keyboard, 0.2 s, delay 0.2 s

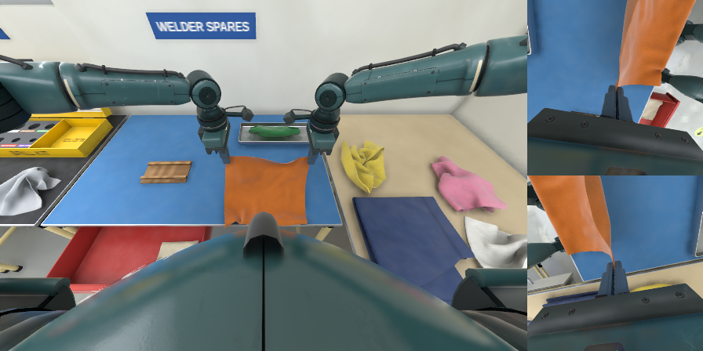R 146 392 373, -1 100 0, 0 0 100, 2. L -113 385 371, 7 100 0, 0 0 -100, 2. Base. Head 0 52. Camera 1336, 0 78 62, 100 0 0

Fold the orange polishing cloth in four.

R> f19 w23 i1 x2 L> f18 w23 i1 x2
